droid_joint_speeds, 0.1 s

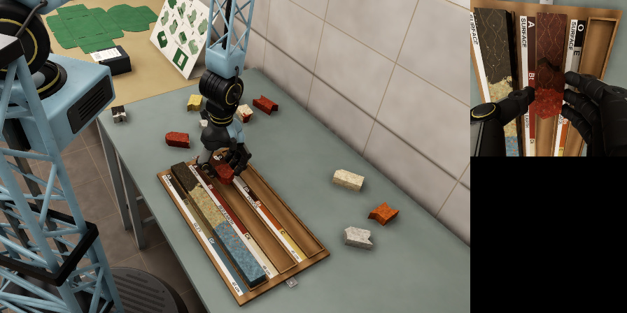R joints 42 55 -5 133 -22 -11 16, 341 -309 83, 2 -2 -100, 77 -63 3, 39, tips 0 -31 175, 30 31 178, 0 31 178, -30 31 178. Torso joints 781. Base. Camera -418 -575 889, 70 21 -69, 33 -94 4

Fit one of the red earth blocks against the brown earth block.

[-0.05, 0.19, -0.03, -0.07, 0.05, -0.13, -0.01, 0.85, 0.000, 0.000, 0.000, 0.000, 0.000, 0.000, 0.000, 0.000, 0.000, 0.000, 0.000, 0.000, 0.001, 0.000, 0.000, 0.00]
